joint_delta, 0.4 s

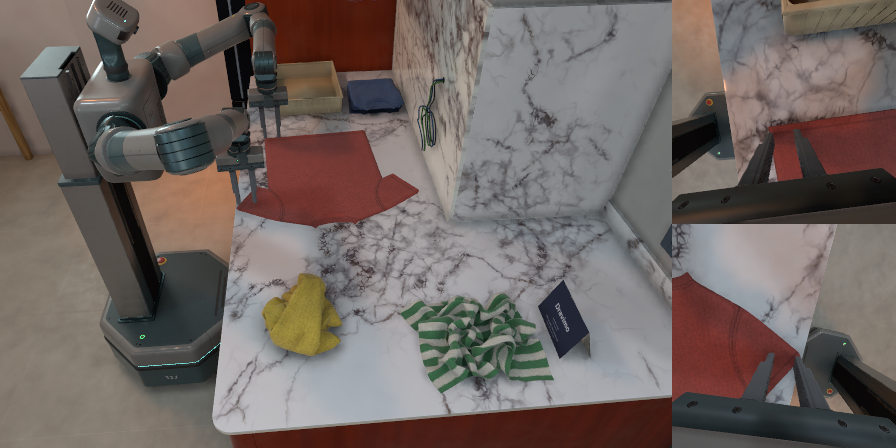R joints 129 46 -125 142 -77 67 -9, 391 -220 34, 0 0 -100, -100 -7 0, 36. L joints 103 38 -95 128 100 -86 3, 462 141 33, 0 0 -100, 100 7 0, 36. Torso joints 598. Base. Camera 563 -1402 959, 6 75 -66, 100 -8 -1

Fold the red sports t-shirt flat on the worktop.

R467508497505459499512500 L482499488506474510507500 B500500500
